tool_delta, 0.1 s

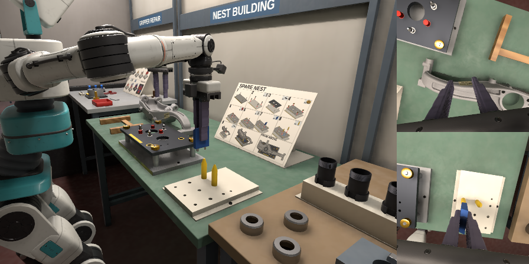R 9 238 724, 1 100 0, 55 -1 -83, 13. L -191 206 1294, 0 100 0, -85 0 52, 44. Base. Camera 384, 0 30 95, 100 0 0

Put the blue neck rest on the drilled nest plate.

R493449499501500500487 L500500500 B500500500
